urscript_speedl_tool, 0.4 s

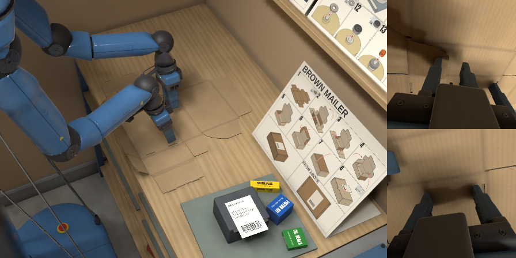R -84 1238 1083, 21 97 12, 49 0 -87, 73. L -66 1222 1198, 12 97 -20, 46 -23 -86, 34. Base. Camera 1255, 0 75 66, 100 -1 0

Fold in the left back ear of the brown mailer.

speedl(in_tool([-0.001, 0.014, -0.024, 0.02, 0.00, 0.00]), a=5) # right
rq_move(164) # right
speedl(in_tool([-0.111, -0.033, -0.046, 0.34, 0.33, 0.05]), a=5) # left
rq_move(61) # left
set_base([0.000, 0.000, 0.000])
